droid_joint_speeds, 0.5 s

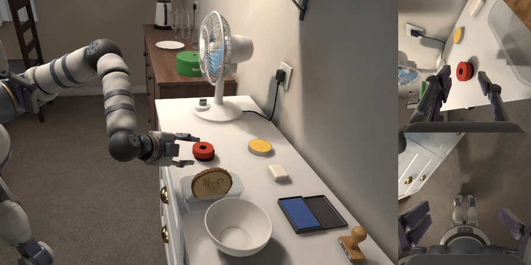R joints 164 6 86 68 -43 -108 69, 343 4 1091, 0 0 -100, 0 -100 0, 120. L joints 147 22 38 89 -103 -98 62, 521 376 896, 16 87 -47, 26 -50 -83, 52. Torso joints 369. Camera 889 -194 1371, -44 73 -52, 84 54 5

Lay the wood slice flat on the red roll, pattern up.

[0.00, 0.00, 0.00, 0.00, 0.00, 0.00, 0.00, 0.00, 0.16, 0.06, 0.26, -0.07, 0.19, 0.10, 0.31, 0.56, 0.000]
